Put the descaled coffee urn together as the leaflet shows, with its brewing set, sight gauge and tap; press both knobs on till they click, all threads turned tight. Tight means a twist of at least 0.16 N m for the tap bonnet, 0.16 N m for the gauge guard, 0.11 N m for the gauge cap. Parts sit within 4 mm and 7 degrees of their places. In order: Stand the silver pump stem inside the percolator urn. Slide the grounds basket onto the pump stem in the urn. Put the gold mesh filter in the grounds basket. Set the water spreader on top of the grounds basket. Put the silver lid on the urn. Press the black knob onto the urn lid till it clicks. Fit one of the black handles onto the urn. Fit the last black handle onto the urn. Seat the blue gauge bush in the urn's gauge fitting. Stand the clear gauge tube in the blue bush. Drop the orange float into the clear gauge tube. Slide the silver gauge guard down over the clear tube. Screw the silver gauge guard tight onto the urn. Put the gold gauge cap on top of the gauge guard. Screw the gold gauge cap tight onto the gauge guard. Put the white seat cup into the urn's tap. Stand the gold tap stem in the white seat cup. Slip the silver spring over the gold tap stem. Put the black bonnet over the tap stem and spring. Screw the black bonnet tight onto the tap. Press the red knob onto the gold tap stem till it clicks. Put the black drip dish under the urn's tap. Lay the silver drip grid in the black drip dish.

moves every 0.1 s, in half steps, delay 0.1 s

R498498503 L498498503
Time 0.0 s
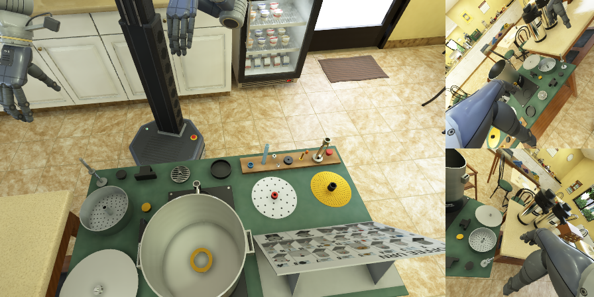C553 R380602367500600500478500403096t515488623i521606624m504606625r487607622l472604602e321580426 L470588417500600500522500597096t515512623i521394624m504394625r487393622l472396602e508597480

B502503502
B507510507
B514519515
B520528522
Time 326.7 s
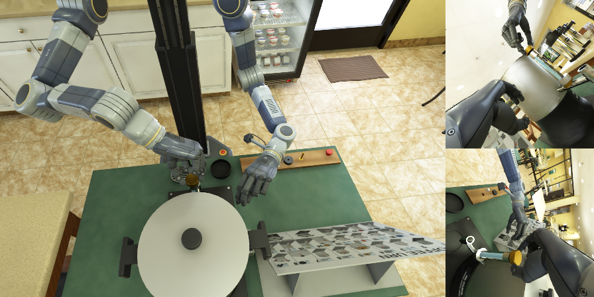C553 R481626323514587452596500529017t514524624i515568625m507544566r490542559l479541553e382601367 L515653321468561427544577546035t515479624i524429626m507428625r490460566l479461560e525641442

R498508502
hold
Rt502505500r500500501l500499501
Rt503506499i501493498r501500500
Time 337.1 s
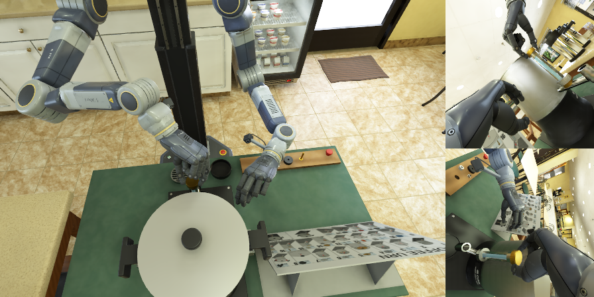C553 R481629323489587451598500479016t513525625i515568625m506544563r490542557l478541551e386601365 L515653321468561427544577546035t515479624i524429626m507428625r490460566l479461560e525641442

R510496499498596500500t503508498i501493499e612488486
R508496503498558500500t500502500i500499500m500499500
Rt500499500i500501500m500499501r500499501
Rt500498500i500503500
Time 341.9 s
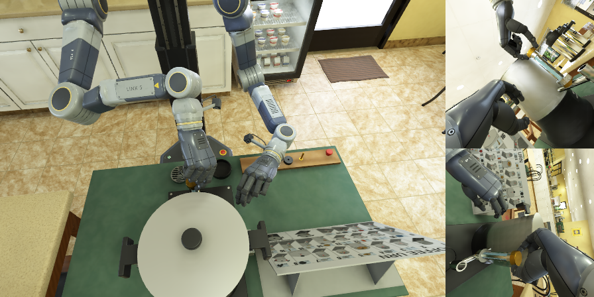C553 R481629323463587467567499425017t513524624i515567625m506545563r490543556l478542551e406601363 L515654321468561427544577546035t515479624i524429626m507428625r490460566l479461560e525640442

Rt502507499i500495499
Rt499500500i500499500
Rt500498500i500501500
Rt500497500i500502500
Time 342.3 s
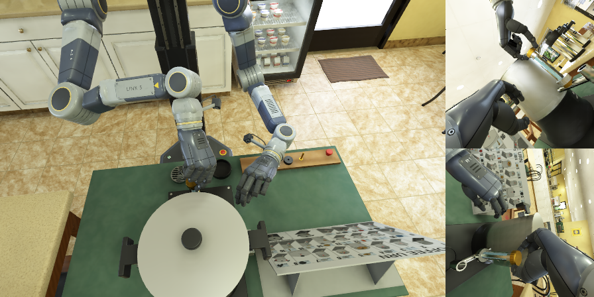C553 R481629323463587466567499425019t512523625i515569625m506545563r490543556l478542551e406601363 L515653321468561427544577546035t515479624i524429626m507428625r490460566l479461560e525640442

Rt501497500i500503500
Rt501497500i500505500m500499502r500499502l500499501
Rt501498500m500499506r500497503l501498503
Rt501500500i500502500r500497504l501498505
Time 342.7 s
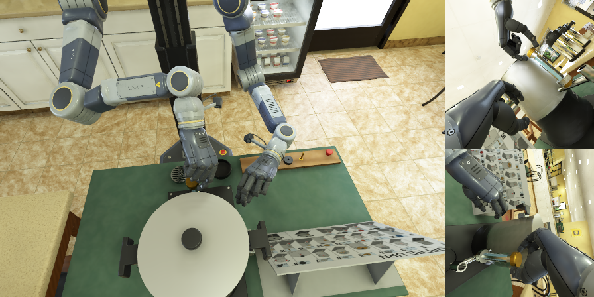C553 R482629323463587466567499426023t513520625i515572625m506545563r490543556l478541551e406601363 L516653321468561427544578546035t515479624i524429626m507428625r490460566l479461560e525640442

R496500504500478500500m500500506r500499506l500500504
R493500505500432502500t501501500m500500506r500500505l500500503
R487500507500404500500r500499503e392506511
R485498506500406498500m500500503r500500502l500500502e398494511
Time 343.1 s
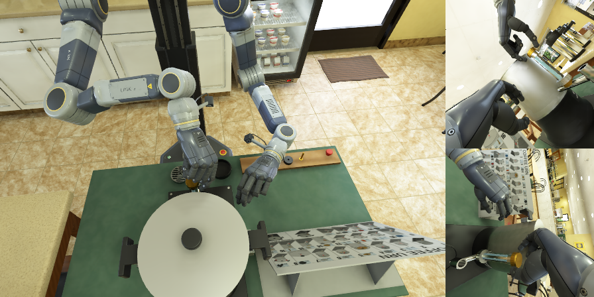C553 R482629323475586456587501451024t514519625i515574625m506544572r490540563l478540557e392602365 L516654321468561427544578546035t515479624i524429626m507428625r490460566l479461560e525641442

R487498505500412500500r500500502e423486510
R492498501500416500500l500500502
R492498499502420498500
R492496497500424498500
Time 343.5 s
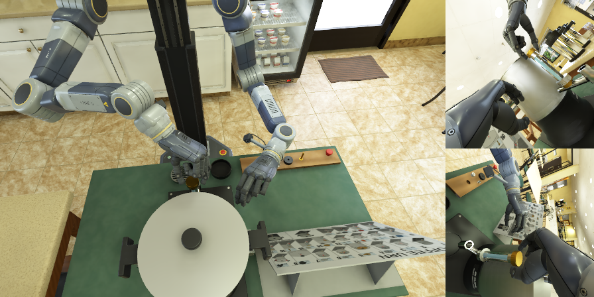C553 R481629323506586450599501515024t515520624i515574625m506543574r490540566l478540559e380599366 L515653321468561427544577546035t515479624i524429626m507428625r490460566l479461560e525641442

R492498497500422500500l501499501
R492498497502418500500
R494498495502416500500
R496498496500418500500
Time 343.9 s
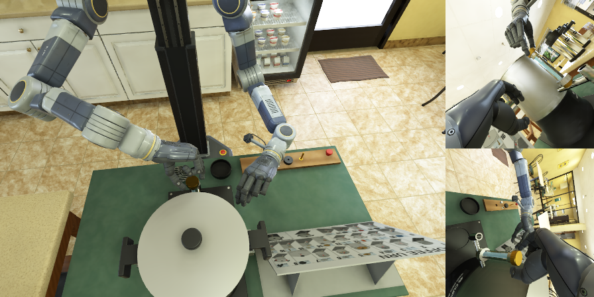C553 R480629323530587460579501562024t515520624i515574625m506543574r490540566l479539560e383598365 L515653321468561427544577546035t515479624i524429626m507428625r490460566l479461560e525641442

R496498498500420500500
R496498498500428500500t501505500i500496500
R498498500500456500500i500495500
R500498502500484500500t500505500i500495500
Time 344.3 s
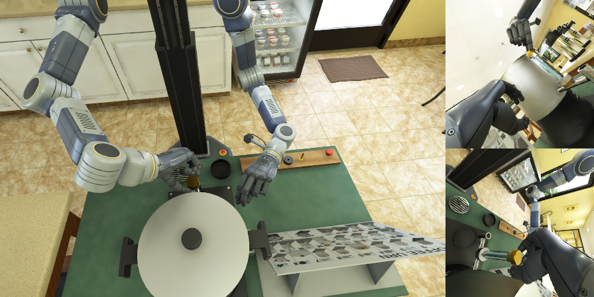C553 R480629322549586486527500596021t515522625i515572625m506543574r490540566l479539560e402589359 L515654321468561427544577546035t515479624i524429626m507428625r490460566l479461560e525641442

Rt500501500i500495500
Rt500502499i500498499
Rt500507499i500494499m500500499r500500499l500500498
Rt501511498i501490498m500500497r500500497
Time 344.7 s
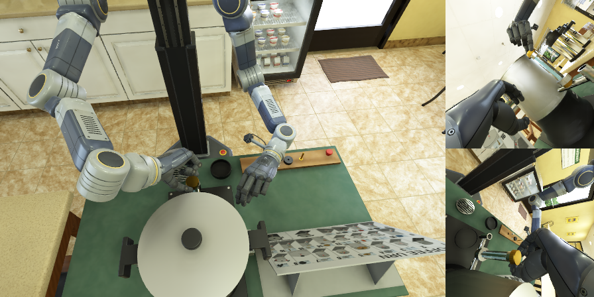C553 R480629323549586488524500597018t515523625i515569626m506543574r490540566l479539560e403589359 L515653321468561427544577546035t515479624i524429626m507428625r490460566l479461560e525641442

Rt501512498i501489498l501500497
R498498504500506500500t501512497i502488497m500500497r500500497e492496499
R497500506500532502500t501512497m500500497r500500497l501501497e453514507
R499500508498560500500m500500497r500500497
